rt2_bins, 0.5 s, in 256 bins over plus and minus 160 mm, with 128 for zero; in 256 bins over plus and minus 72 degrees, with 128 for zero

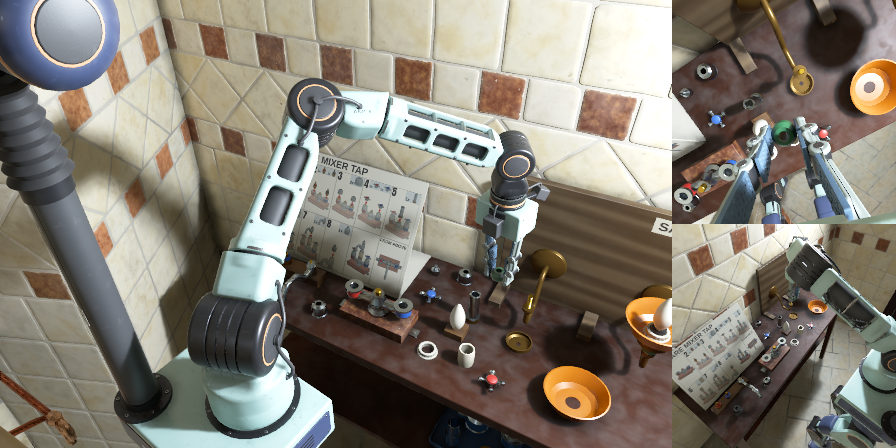R 566 -158 225, 7 -1 -100, -14 -99 0, 30. Camera -255 -458 991, 59 53 -61, 64 -77 -6

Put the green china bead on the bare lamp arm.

0 161 89 124 128 128 123 212
